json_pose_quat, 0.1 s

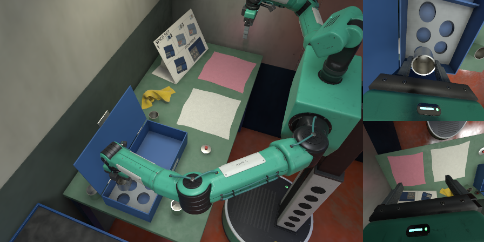R 413 -405 1288, 0 0 -100, 0 100 0, 110. L 708 448 1017, -1 0 -100, -100 0 1, 55. Base. Camera 261 881 2135, 23 -58 -78, -93 -36 -1
{"right": {"position": [0.413, -0.405, 1.288], "rotation": [0.001, 0.000, -1.000, -0.001], "gripper": 0.110}, "left": {"position": [0.708, 0.448, 1.017], "rotation": [0.002, 0.705, -0.709, -0.004], "gripper": 0.055}, "base": [0.000, 0.000, 0.000]}

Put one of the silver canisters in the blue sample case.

{"left": {"position": [0.709, 0.449, 1.007], "rotation": [0.000, 0.706, -0.709, -0.004], "gripper": 0.049}}
